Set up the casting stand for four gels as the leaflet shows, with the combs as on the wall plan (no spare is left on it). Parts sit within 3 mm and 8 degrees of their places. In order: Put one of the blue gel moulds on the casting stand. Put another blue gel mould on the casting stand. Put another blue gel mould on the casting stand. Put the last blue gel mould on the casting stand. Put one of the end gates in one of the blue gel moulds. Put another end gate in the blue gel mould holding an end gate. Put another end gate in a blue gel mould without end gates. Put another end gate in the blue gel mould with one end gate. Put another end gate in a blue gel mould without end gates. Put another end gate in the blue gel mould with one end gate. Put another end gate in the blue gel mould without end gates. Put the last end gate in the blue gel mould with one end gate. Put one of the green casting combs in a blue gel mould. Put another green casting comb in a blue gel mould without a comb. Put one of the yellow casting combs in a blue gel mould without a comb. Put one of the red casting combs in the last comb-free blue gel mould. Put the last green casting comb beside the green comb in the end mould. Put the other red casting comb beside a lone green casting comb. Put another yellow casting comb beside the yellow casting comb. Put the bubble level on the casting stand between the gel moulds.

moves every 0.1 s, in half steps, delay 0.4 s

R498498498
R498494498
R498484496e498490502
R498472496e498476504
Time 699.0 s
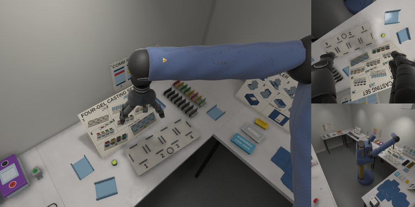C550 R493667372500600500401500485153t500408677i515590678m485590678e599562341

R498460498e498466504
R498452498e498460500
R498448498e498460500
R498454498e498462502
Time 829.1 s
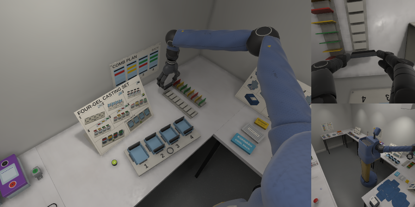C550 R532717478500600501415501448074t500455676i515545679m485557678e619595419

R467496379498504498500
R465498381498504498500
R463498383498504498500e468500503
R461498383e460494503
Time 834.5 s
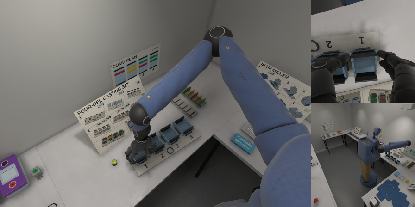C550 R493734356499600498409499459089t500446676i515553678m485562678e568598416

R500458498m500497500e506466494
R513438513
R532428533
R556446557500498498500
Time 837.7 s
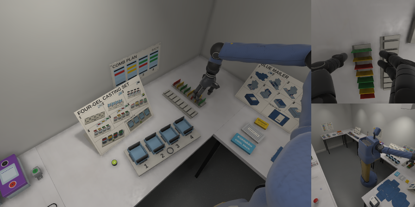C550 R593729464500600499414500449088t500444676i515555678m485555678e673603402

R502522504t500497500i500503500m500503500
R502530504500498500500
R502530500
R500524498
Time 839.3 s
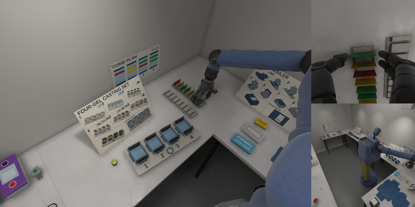C550 R593738465500600500415500447077t500452676i515547678m485557678e671608403

Rt500510500i500487498
Rt500512500
Rt500513499
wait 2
R500474498
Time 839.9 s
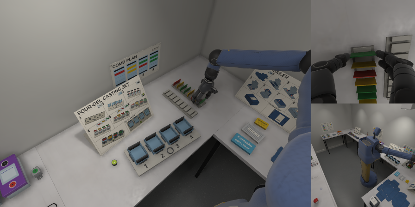C550 R593738465500600500415500447076t500453677i515544678m485557678e671608403

R498450498
R494422494
R487406483500502498500e511470491
R465414459500504498500e498472498
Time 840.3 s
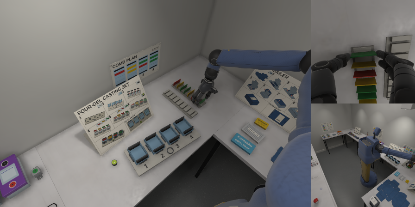C550 R594735465500600500415500447075t500454677i515545678m485557678e672607403

R443440433500506496500e488478505
R430470416500506496500e477488512
R425488410500506496500e469494518
R423496410500506496500e458494523
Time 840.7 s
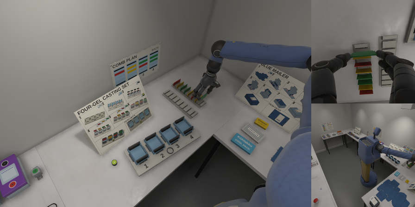C550 R590719461500600501414500448075t500454677i515545678m485557678e675602400

R423498410500506498500e450490524
R423498408500506498500e450488524
R427500408500506498500e444494526
R430510414500506498500e438500527
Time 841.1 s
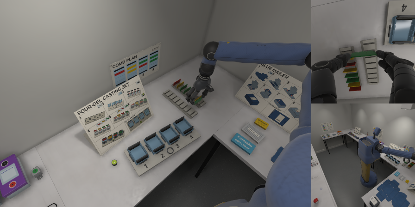C550 R572715440504600502412504453075t500454677i515545678m485557678e668599404

R438524425500506498500e436506527
R458542451e456518521
R482552477e477528512
R495544492500502502500
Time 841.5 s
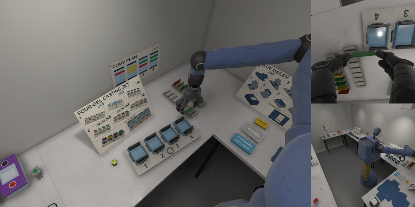C550 R558717423506600504410507457075t500454677i515545678m485557678e654596410

R500528496
R500512496
hold
hold
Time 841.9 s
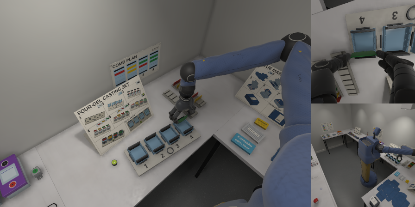C550 R552727416506600503409507459075t500454677i515545678m485557678e646600414

hold
R500498498
R498500498
R496502496502500498500
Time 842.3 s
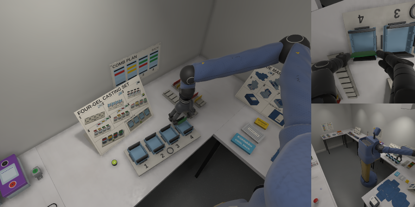C550 R552729416506600503409507459075t500454677i515545678m485557678e646602414

R498502496
R498502498
R498502496
R496502496
R498502496500500502500
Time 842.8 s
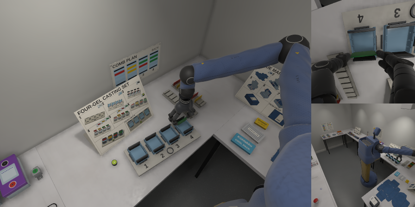C550 R552730416507600504409508459075t500454677i515545678m485557678e644602414

R500502498
R502504498498500506500
R502506500495500508500
R504508500495500508500
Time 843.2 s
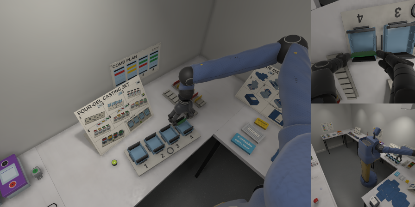C550 R551731416506600504409508459075t500454677i515545678m485557678e644603414

R502508500496500506500
R500504498
hold
hold
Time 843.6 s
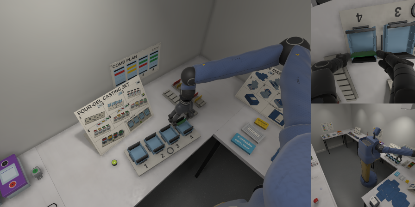C550 R552733416502600502409503459075t500454677i515545678m485557678e649605413

hold
hold
R500498498
R500500498
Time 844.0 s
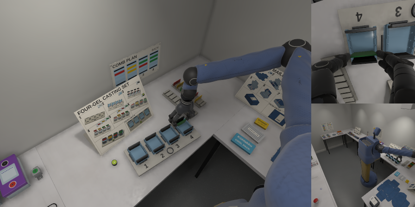C550 R552734416500600500409500459075t500454677i515545678m485557678e650606413

hold
R500498496
hold
Rt500500499i500494500
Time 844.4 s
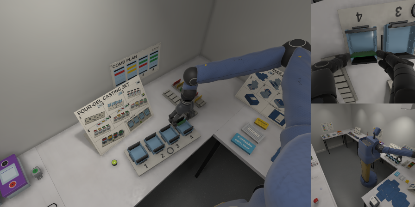C550 R552734416500600500409500459075t500454677i515545678m485557678e650606412

Ri500497500
Rt500501500i500501500
Rt500500501i500502500m500502500
Rt500498501i500503500m500504500
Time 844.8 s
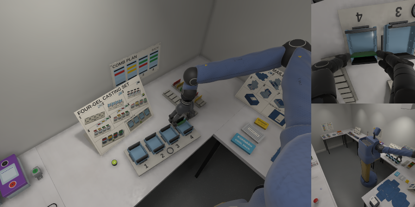C550 R552734416500600500409500459077t500452677i515546679m485557678e651606412

Rt500496500i500504500m500505500
Rt500491499i500507500m500505500
Rt500493499m500501500
Rm500497500
R500480498m500495500
R500458498m500493500
R503438516e515472491
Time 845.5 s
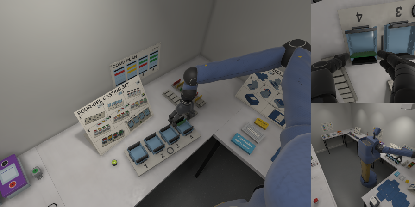C550 R552734416500600500409500459090t500445677i515553679m485563678e651606412

R509428543500498500500e521464488
R516446574500496500500
R524474600500494498500
R527492612500494498500
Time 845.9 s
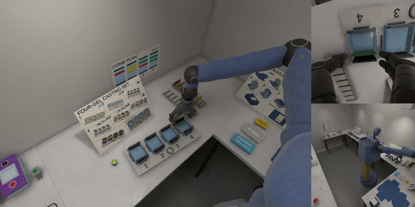C550 R553726418500600500409500459089t500444677i515554679m485556678e653602411

R527496614500494500500e496498502
R527498614502494500500
R525496614502494500500
R527498612502494498500
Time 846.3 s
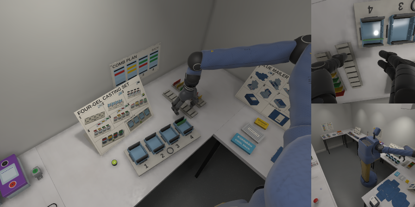C550 R557719435500600500410500456088t500444677i515554679m485555678e655599410

R527498612504494498500e465502513
R525502610504494498500e459502515
R526506606502494500500e448504518
R520520584502496500500e450516518
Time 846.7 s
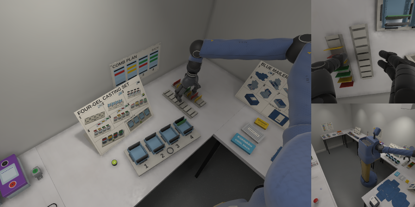C550 R563719461499600498413499452088t500444677i515554679m485555678e651599411

R514536557504498498500
R508540529504498498500
R501532508
R498518498
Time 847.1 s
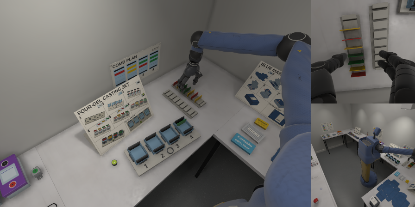C550 R569720486499600498415499448088t500444677i515554679m485555678e642600415

hold
hold
hold
hold
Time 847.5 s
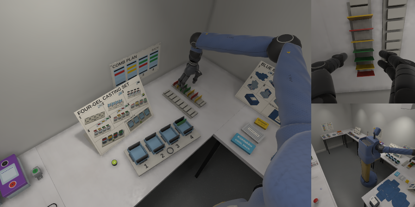C550 R570729492500600499415500447088t500444677i515554679m485555678e639604416

hold
R498510498t500497500i500503500m500502500
R498522500
R498528498m500502500
R500528496
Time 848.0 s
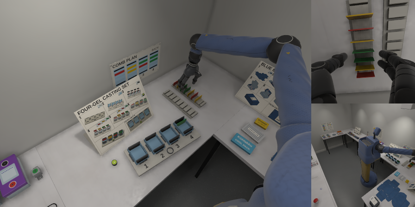C550 R570729492500600500415500447088t500444677i515554679m485555678e639604416

R500522496m500501500
R500514498
R500506498
hold
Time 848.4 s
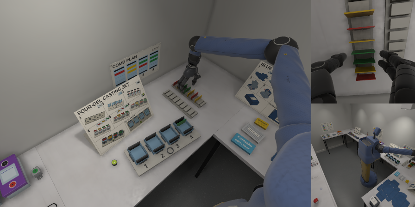C550 R570735492500600500415500447093t500441677i515557679m485557678e637607417

R498496496
hold
hold
hold
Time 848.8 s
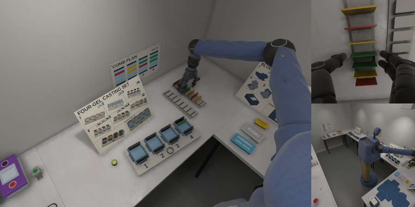C550 R570738492500600500415500447093t500441677i515557679m485557678e637609417

Rt500513500i500487500
hold
Ri500487499
Ri500491500
Rt500504500i500488499
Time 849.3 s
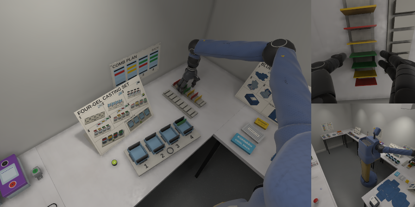C550 R570738492500600500415500447090t500444677i515554679m485557678e637609417

Rt500506499i500488498
Rt500509499i500487498
Rt500511498i500487498
Rt500513498
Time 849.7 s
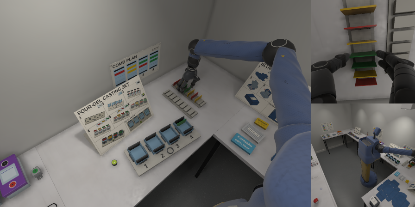C550 R570738492500600500415500447077t500452677i515544679m485557678e637609417

Rt500515498
hold
hold
hold
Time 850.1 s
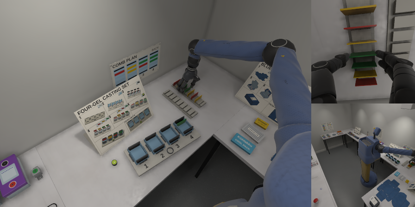C550 R570738492500600500415500447076t500453676i515544679m485557678e637609417

hold
hold
R500494498
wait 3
R498476496
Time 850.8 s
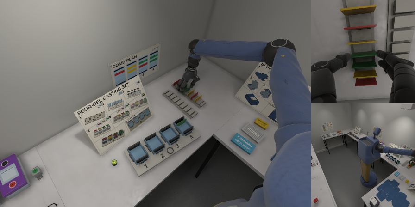C550 R570738492500600500415500447074t500455677i515546679m485557678e637609417

R498450496e500478498
R499422492e502464496
R493406483500502500500e511462493
R480416454500504498500e515466491
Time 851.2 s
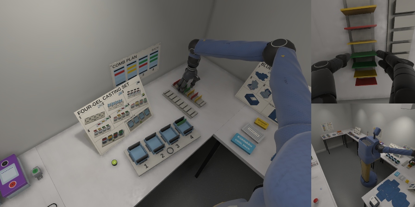C550 R570735492500600500415500447074t500455677i515546679m485557678e638608417

R466438423e517474491
R457466404500504498500e517490493
R454488398500504498500e508496497
R452498394500504498500
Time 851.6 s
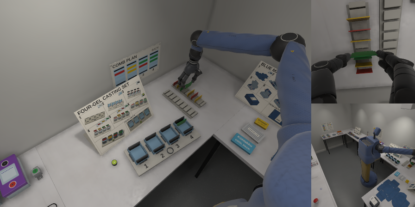C550 R568719487500600501415500448074t500455677i515546679m485557678e642598414

R452496394500504498500
R454498392498504498500
R452498392498504498500e486498505
R452496392498504498500e479496506
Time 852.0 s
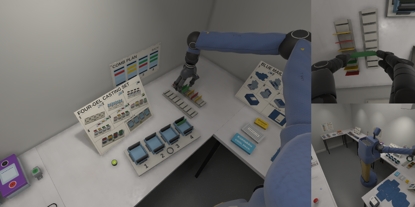C550 R557715463502600502413503451074t500455677i515546679m485557678e646596413

R452496392500504498500e475500508
R452498394500504498500e463490509
R452498394498504498500e451470508
R452498394498504498500e447474510
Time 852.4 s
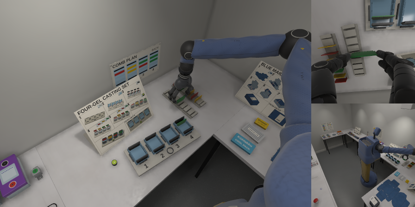C550 R547715439504600503411505454074t500455677i515546679m485557678e644595413

R454500396498504500500e447492510
R458512400500504500500e445506512
R463524413500504500500e445516512
R474540444498502500500e459526511
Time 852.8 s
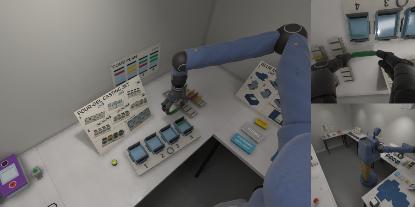C550 R538715419505600504410506456074t500455677i515546679m485557678e633590415

R488552473e477536510
R497544490e493534508
R500530496e500522504
R502514496e502512500
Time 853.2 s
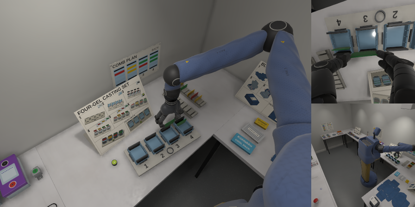C550 R530721402506600504409507459074t500455677i515546679m485557678e620592418

Re506506500
hold
R498496498
hold
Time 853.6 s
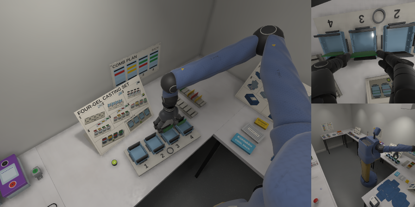C550 R530729401506600503409507459074t500455677i515546679m485557678e618596419

hold
R498498498
R498500498
R498502496
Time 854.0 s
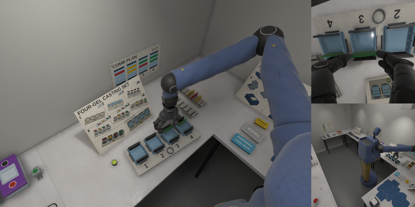C550 R529729401506600503409507459074t500455677i515546679m485557678e618596419

R498504496
R498504498
R500504498
R500502496
R498502496
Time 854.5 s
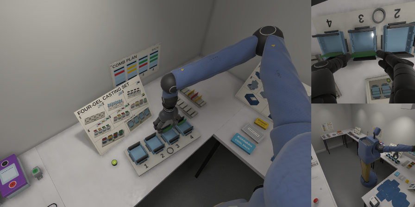C550 R529730400506600503409507459074t500455677i515546679m485557678e618597419

R496502496
R498502496
R500504498498500504500
R502506500495500508500
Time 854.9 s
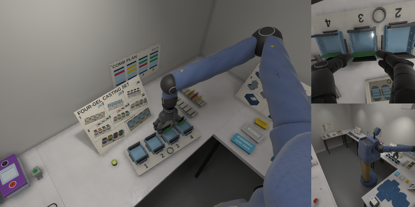C550 R529731400506600503409507459074t500455677i515546679m485557678e618598419

R504508500495500508500
R504508500496500506500
R502506498498500504500
hold
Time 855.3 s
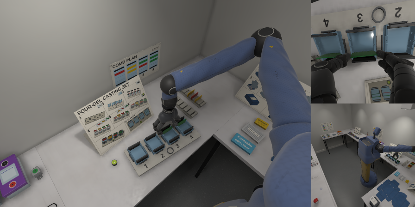C550 R529732400504600502409504459074t500455677i515546679m485557678e621600419

R498498498500500502500
R498498498
hold
hold
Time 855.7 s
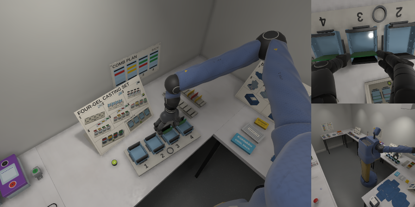C550 R529734401500600499409500458074t500455677i515546679m485557678e624602419

hold
R500500498
hold
hold
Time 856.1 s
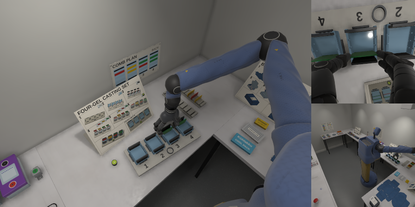C550 R529734401499600499409499458074t500455676i515546679m485557678e625602419

Rt500499500i500495500
Rt500499500i500499500
Ri500501500m500501500
Rt500499500i500502500m500503500
Rt500498500i500503500m500504500
Rt500493500i500507500m500506500
Rt500491500i500507500m500503500
Rt500493500m500499500
R500490496t500497500i500502499m500496500
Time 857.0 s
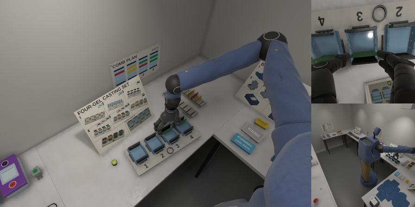C550 R529735401499600499409499458079t500452676i515548679m485559678e625602419

R500470496m500494500
R504448504m500494500
R518432523e537464487
R539432545500498498500e558466482
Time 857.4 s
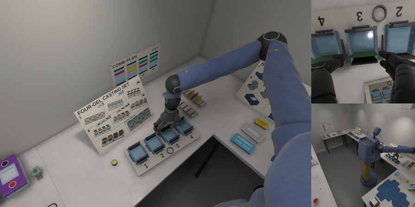C550 R529734401499600499409499458091t500444677i515555679m485561678e625602419

R557456569500496498500e574484480
R570482586500494498500e574498480
R575496592e572506480
R575498590502496500500e570508477
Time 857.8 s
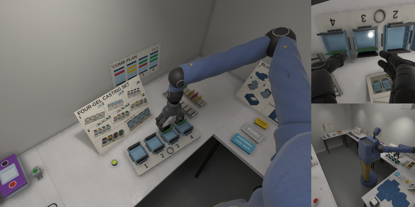C550 R534721406499600499409499458089t500444677i515555678m485555678e634595416

R575498588502494500500e560508479
R575496588502494498500
R573496590502496498500
R575498590502496498500e537510485
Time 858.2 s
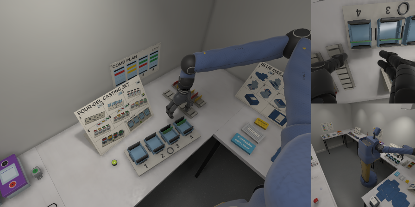C550 R550720427499600499411499454088t500444677i515555678m485555678e650595411

R575498588502496498500e527504488
R573498588504496498500e523504490
R570500586504494498500e512506495
R564510575
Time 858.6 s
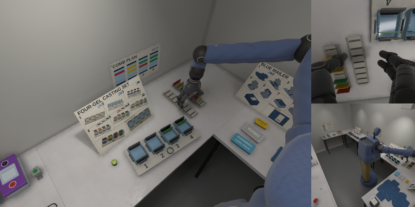C550 R567719447499600498413499451088t500444677i515555678m485555678e661597407

R548526558502498498500
R531536537
R513534515
R502524500
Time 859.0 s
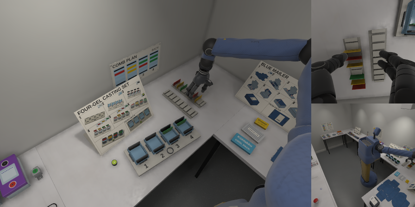C550 R584721467500600499415499448088t500444677i515555678m485555678e665598405

R498510496502500500500
hold
hold
hold
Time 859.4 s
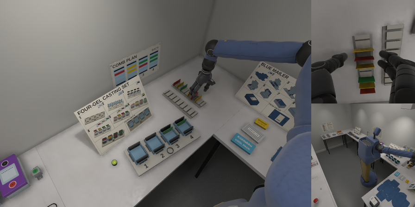C550 R588729472500600499415500447088t500444677i515555678m485555678e664601406

hold
R498496498
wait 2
R498508496t500498500i500502500m500501500
R498520496t500497500i500503500m500503500
R500528498e500532504
